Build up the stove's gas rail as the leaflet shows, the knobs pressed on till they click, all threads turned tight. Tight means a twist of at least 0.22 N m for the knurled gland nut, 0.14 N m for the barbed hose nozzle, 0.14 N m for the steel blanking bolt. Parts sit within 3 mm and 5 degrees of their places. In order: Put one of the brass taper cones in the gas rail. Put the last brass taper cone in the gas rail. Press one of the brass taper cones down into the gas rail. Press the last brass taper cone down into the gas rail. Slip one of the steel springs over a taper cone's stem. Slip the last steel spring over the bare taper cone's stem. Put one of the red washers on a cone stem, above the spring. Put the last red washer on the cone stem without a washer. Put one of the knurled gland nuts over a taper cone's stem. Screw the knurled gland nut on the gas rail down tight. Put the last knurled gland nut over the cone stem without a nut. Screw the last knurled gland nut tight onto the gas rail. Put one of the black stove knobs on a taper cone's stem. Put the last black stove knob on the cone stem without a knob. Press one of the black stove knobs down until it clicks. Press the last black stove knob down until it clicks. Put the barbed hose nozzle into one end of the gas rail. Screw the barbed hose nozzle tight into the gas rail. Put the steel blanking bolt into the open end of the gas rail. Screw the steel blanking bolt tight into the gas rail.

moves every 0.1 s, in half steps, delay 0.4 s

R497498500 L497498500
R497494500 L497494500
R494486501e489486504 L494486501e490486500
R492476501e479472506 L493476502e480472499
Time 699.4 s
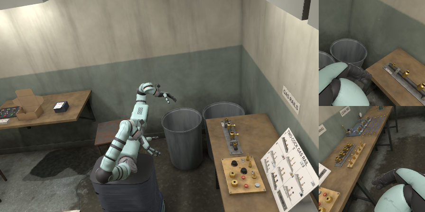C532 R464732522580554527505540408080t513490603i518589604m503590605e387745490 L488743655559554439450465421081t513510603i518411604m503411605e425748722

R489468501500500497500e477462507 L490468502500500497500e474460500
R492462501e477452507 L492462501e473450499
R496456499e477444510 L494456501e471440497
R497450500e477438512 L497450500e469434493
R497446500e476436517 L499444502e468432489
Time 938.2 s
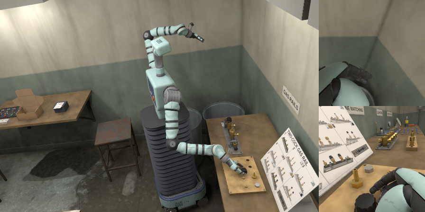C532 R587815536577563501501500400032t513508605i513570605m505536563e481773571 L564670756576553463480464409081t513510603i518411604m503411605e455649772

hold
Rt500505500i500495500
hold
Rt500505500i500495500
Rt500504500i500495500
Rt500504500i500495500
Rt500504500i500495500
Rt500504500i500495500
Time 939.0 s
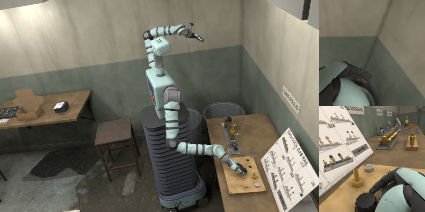C532 R587816536577563501501500400028t513511605i513567605m505536563e482773571 L564670756576553463480464409081t513510603i518411604m503411605e455649772

Rt500504500i500497500
Ri500496499m500500499
Rt500507498i501492498m500500498
Rt500509498i501490498m500500497
Rt500510498m500500497
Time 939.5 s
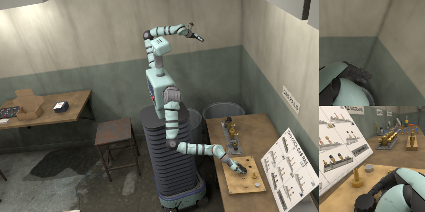C532 R587815536577563501501500400020t513516605i513561606m505536563e482773571 L564670756576553463480464409081t513510603i518411604m503411605e455649772

R500488500t501511498i501489498m500500497
R500474500m500500497
R500456510500498500500t501512498
R500438523500496500500i501489497m500500497
R500428541500490500500i501488497e482480480
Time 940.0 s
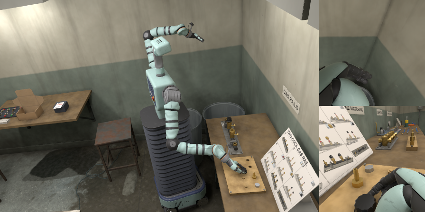C532 R587815536577563501501500400018t513517604i513560605m505536559e482773571 L564670756576553463480464409081t513510603i518411604m503411605e455649772

R501426562500484500500t501514498i501487497m500500497e482480480
R501434578500482500500t501514497i502487497e485488490
R504444591500480500500m500501498e491496498
R503452598500480500500i502486497e497502503
R503460601501480498500e502508507
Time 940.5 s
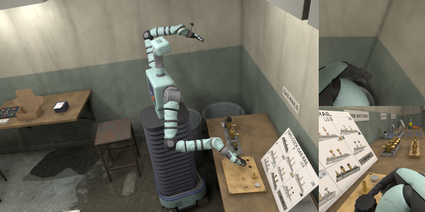C532 R587801543577564505507500400018t513517604i513559605m505536555e479770567 L564670756576553463480464409081t513510603i518411604m503411605e455649772

R504468603501478498500e507512511
R504474603500478500500e513516516
R502480605500478500500e518518520
R504484606500478500500e522518520
R504488606503478500500e524520522
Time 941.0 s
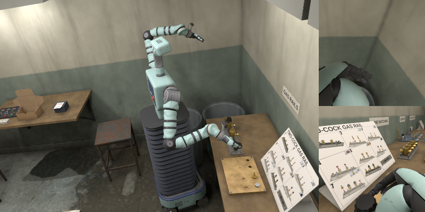C532 R588788569575563519524500403018t513517604i513559606m505537553e477770567 L564670756576553463480464409081t513510603i518411604m503411605e455649772

R502492605503478500500e525520523
R503498598500478500500e525516520
R503504585500478500500
R504510562500480500500
R501514537502484501500
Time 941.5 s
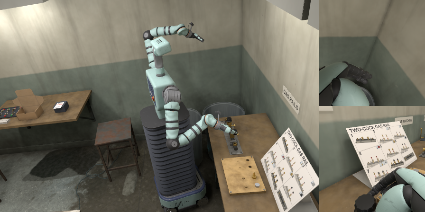C532 R588784598570563533543500410018t513517604i513559606m505537553e482775573 L564670756576553463480464409081t513510603i518411604m503411605e455649772

R499510517502490501500
R498504506
R499500502
hold
hold
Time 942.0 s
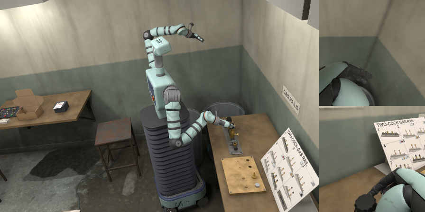C532 R588786616563564544558500418018t513517604i513559606m505537553e487778577 L564671756576553463480464409081t513510603i518411604m503411605e455649772

R503504497
R504510495
R503512497
R501510498
R498508499
R498506499e499498494
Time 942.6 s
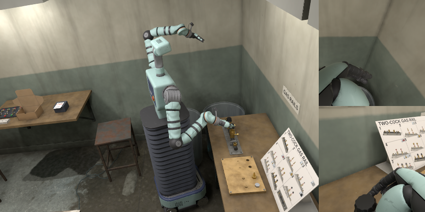C532 R589788616563564545558500419018t513517604i513559606m505537553e487778577 L564670756576553463480464409081t513510603i518411604m503411605e455649772

R500506500e499498494
R500506500e498500499
R499504502e498500499
hold
hold
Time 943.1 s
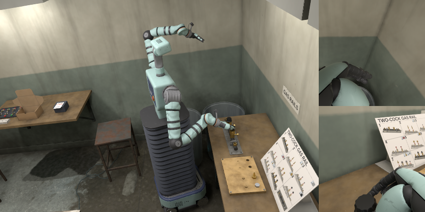C532 R589791616563564545558500419018t513517604i513559606m505537553e486778576 L564670756576553463480464409081t513510603i518411604m503411605e455649772

Rt500511498i501490497
Rt500504499i500496499
Rt500499500i500501500
Rt500499500i500501500
Rt500498500i500502500
Rt500498500i500502500
Rt500494500i500506500m500500501
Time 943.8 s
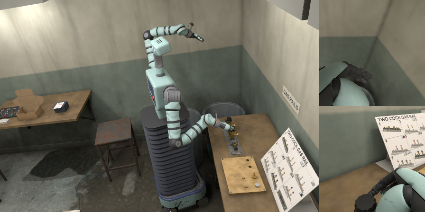C532 R589792616563564545558500419020t513516604i513560605m505537553e486777576 L563670756576553463480464409081t513510603i518411604m503411605e455649772

Rt500491500i500510500m500499505
Rt500494500i500508500m500499506
Ri500504500m500499506
Rm500500505
hold
R500494500
R500480500
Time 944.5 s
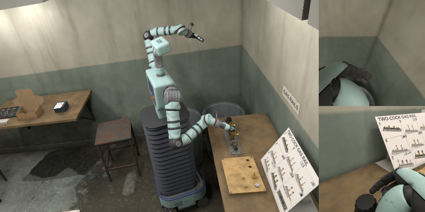C532 R589792616562564545558500419033t513508605i513571605m505536558e486777576 L564670756576553463480464409081t513510603i518411604m503411605e455649772

R500464500496498502500
R502456501487494510500
R503454500480490518500e549494491
R502458501475486521500e556492489
R503466503474484520500
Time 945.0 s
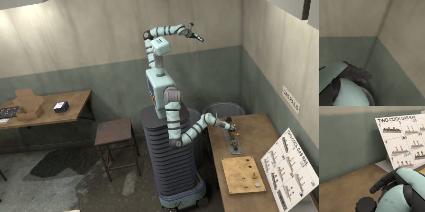C532 R589790616562564545558500419033t513508604i513571605m505536562e486778576 L564670756576553463480464409081t513510603i518411604m503411605e455649772

R503474503472486519500
R503476503472486519500
R502480504472486516500
R500484503470484514500
R500488503470484514500
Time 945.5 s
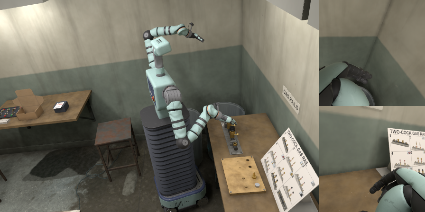C532 R589780616546581536568494427033t513508604i513571605m505536562e498776575 L564670756576553463480464409081t513510603i518411604m503411605e455649772

R499490504471484513500e537492502
R499494504471484510500
R500496503471484510500
R500498503474486507500
R500502503481488505500
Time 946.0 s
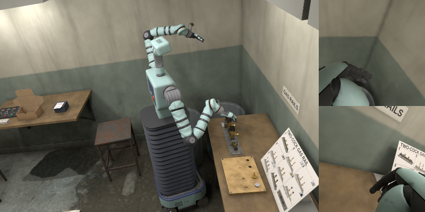C532 R589777616529594516579486440033t513508604i513571605m505536562e510776577 L564670756576553463480464409081t513510603i518411604m503411605e455649772

R499500502489494504500
hold
hold
hold
R498498499
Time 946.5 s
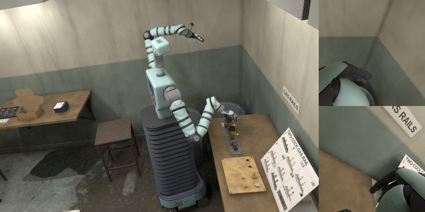C532 R589777617522598497587479455033t513508604i513571605m505536562e517773577 L564671756576553463480464409081t513510603i518411604m503411605e455649772

hold
Rt514508501i501508499m500500505
Rt535525495i503524494m499508526
Rt545545482i506537486m498544543
Rt533558467i507536483m498581526
Rt501560461i507525485m500581501
Rt488542471i504512491
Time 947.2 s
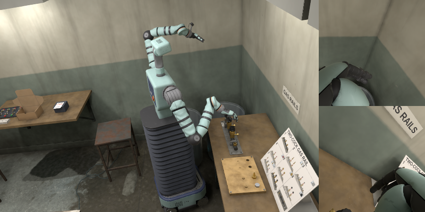C532 R589777617521598496587479455032t520511605i513575605m505536565e517774577 L564670756576553463480464409081t513510603i518411604m503411605e455649772

Rt488521485i502505495
Rt494503499i498495505m500502498
Rt497488509i493470519m499465515
Rt490475512i492442522m500426502
Rt481465507i495433513m501420472
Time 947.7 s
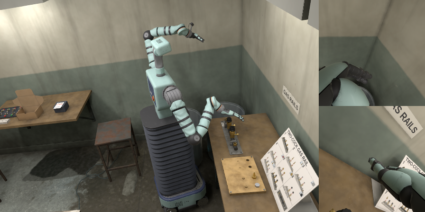C532 R589777617521598496587479455023t552584564i522616586m504622592e517774577 L564670756576553463480464409081t513510603i518411604m503411605e455649772

Rt474463497i499453503m502448461
Ri501478498
Rt486484495i500494499
Rt494494498i500497499m500499494
R497498500t498498499i500495498
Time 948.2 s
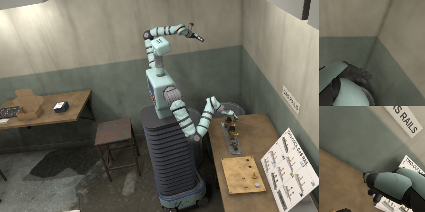C532 R589777617521598496587479455000t536560574i513557608m504544584e517774577 L564670756576553463480464409081t513510603i518411604m503411605e455649772

R497510500t499498499
R497524500
R498530499i500501501e491490480
R497532497t499500500i500501501
R496530499
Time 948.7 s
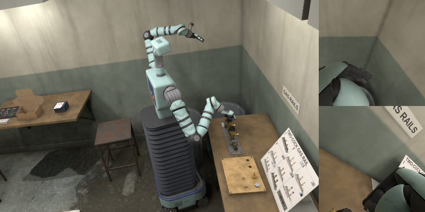C532 R589778617521598496587479455000t519538568i514541605m505537563e517774577 L564670756576553463480464409081t513510603i518411604m503411605e455649772

R497526500
R497518500
R497512500
R497512500
R498516499
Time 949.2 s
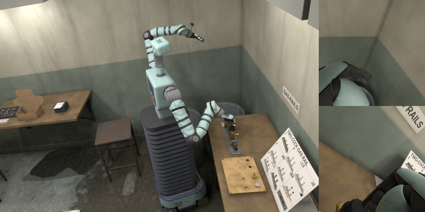C532 R589787617521598496587479455000t518537568i515539604m505537563e515772573 L564670756576553463480464409081t513510603i518411604m503411605e455649772

R500520500i499502501
R501522498i499501500
R501524498i499501500
hold
Ri500501500
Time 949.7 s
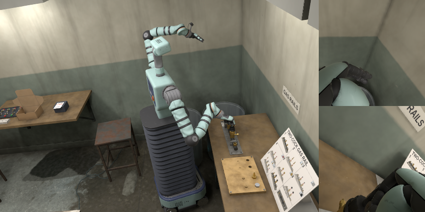C532 R588789617523597496587478455000t518537568i515539604m505537563e513772572 L563670756576553463480464409081t513510603i518411604m503411605e455649772

Ri500499500
R504522498
R504512498i500498500e504496498
R504496498
R505474504499498504500
R504454514499496502500
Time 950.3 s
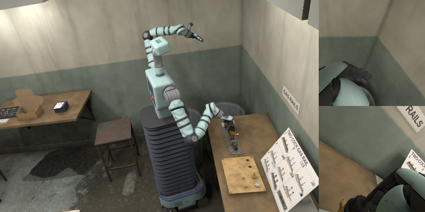C532 R588789617523597496587477455000t518537568i514542605m505537563e513772572 L562670757576553463480464409081t513510603i518411604m503411605e455649772

R500452541497490500500
R500460567497482500500e542512544
R501474581500480500500e544508544
R502490584500480500500e537506543
R503502572500480500500e529502531
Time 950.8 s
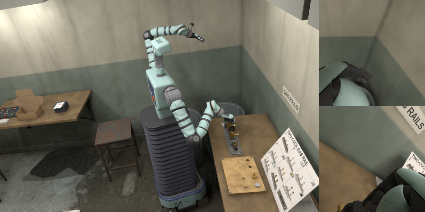C532 R589784618521598496588479457000t518537568i514540604m505537563e516773575 L564671756576553463480464409081t513510603i518411604m503411605e455649772

R501508555503484500500e521498515
R499512536503488500500
R499512517503490500500
R498506506
hold
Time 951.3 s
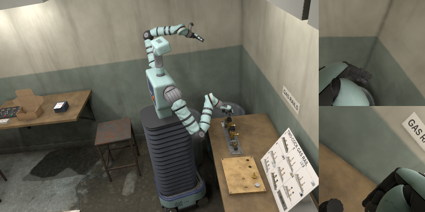C532 R590779638521598498594479473000t518537568i514540604m505537563e526775587 L564670756576553463480464409081t513510603i518411604m503411605e455649772

hold
hold
hold
hold
hold
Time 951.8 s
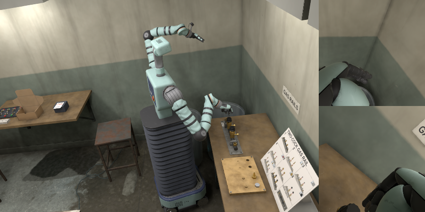C532 R590782644522598501596479480000t518537568i514540604m505537563e528774586 L564670756576553463480464409081t513510603i518411604m503411605e455649772

R496496499
hold
R497498497
R498498499
hold
R498504499
R500516500
R500524500
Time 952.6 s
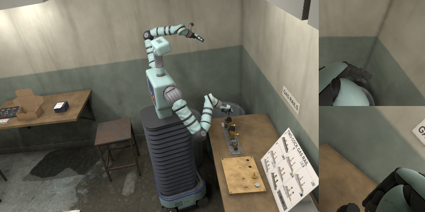C532 R590782644522598502596479480000t518537568i514540604m505537563e527774586 L564671756576553463480464409081t513510603i518411604m503411605e455649772

R498524499
R498518499
R499512502
R499510502
R497514500
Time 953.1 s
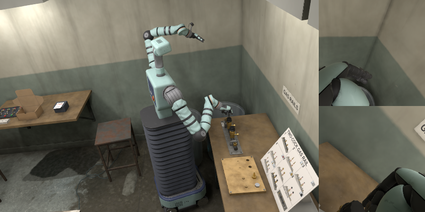C532 R590786644522598501596479480000t518537568i514540604m505537563e527774585 L564671756576553463480464409081t513510603i518411604m503411605e455649772

R498520499
R500524500
R500524500
R501526498
Re501496493
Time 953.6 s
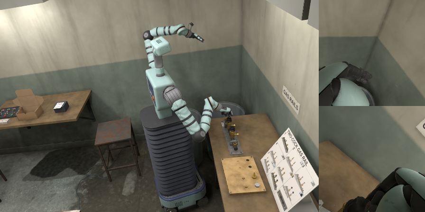C532 R590788644523597502595478479000t518537568i514541605m505537563e526774584 L563670756576553463480464409081t513510603i518411604m503411605e455649772

R503526500499500504500i500497499
hold
hold
R503512500i501497499
R503498500
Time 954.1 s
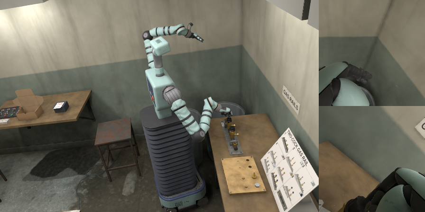C532 R589789644524597502595477479000t518537568i514542605m505537563e526773583 L562670756576553463480464409081t513510603i518411604m503411605e455649772

R503478500
R501460498i500497499
R497458500i499501500e510500513
R496468499e511498509
R496482499e503500505
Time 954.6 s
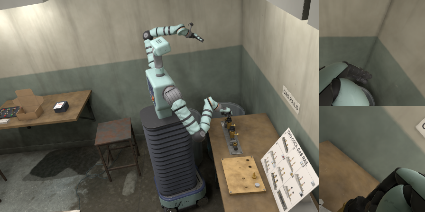C532 R590788644522597502595478479000t518537568i515540605m505537563e526774584 L563670756576553463480464409081t513510603i518411604m503411605e455650772

Re500500503
Ri500501500
hold
Ri500502501
Rt500501506i499509503m500500503
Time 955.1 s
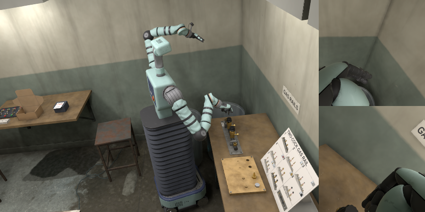C532 R590781644522598501596479479000t518537568i515538604m505537563e528774587 L564670756576553463480464409081t513510603i518411604m503411605e455649772

Rt498493525i498525505m499504519
Rt496473536i500539503m499518535
Rt496457529i502537499m499546537
Rt497460514i503530496m501545525
Rt498474501m499534509
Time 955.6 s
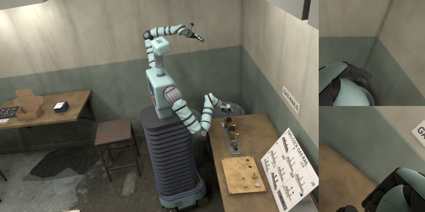C532 R590781644522598501596479479000t518537569i515540605m505537563e528774587 L564671756576553463480464409081t513510603i518411604m503411605e455649772

Rt499488498i502508498m499517500
Rm499508499
R500496497t500504501i501498501m500498499
R500494484500502500500t500510501i501492501m500490500
R501492464502504501500t500515501i500488501m500488500
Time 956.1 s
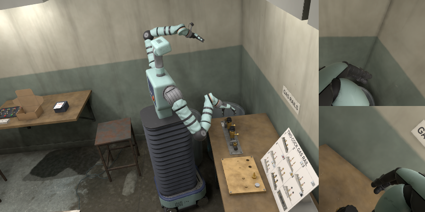C532 R590781644522598501596479479078t513494605i516587605m504582606e528774587 L564670756576553463480464409081t513510603i518411604m503411605e455649772

R502492440500506503500t500512500i500488500m500488500
R505494421500506503500t500510500i500490500m500488500e480476442
R506498407502508504500t500510500i500489500m500489500e472464426
R506500397501508506500t500506500i500496500m500495500e465458425
R506500394501508506500t500505500i500496500m500497500e460454429
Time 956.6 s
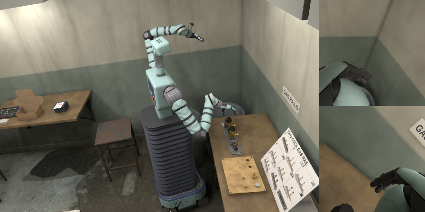C532 R590780640521598502595480478068t513499605i518581606m503580605e527774584 L564671756576553463480464409081t513510603i518411604m503411605e455649772

R508502395501508506500t500501500i500499500e456454433
R506504397500508503500t500505499i500496499m500497499e455454441
R506506397500508503500t500500499i500499500m500499500
R506506397499508504500t500505500i500496500m500498500
R508506395499508504500t500498500i500499500m500501500
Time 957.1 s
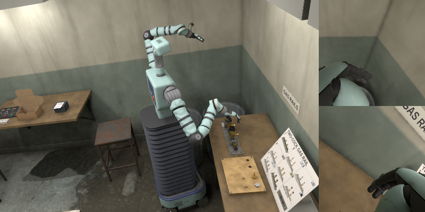C532 R592780615517599501594484471044t513512605i518569606m504567605e518764566 L564670756576553463480464409081t513510603i518411604m503411605e455649772

R509510397499508504500
R508512398499508504500i500501500m500501500
R506512397499508504500t500499500
R506514397499508504500
R507518400499508504500
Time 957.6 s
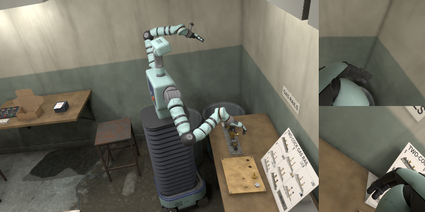C532 R595783586512599501593489464037t513515604i518565605m504565605e506752552 L564670756576553463480464409081t513510603i518411604m503411605e455650772

R507520400499508504500
R508524401499508504500
R509528404499510504500
R507536405498510506500
R507544413498508506500
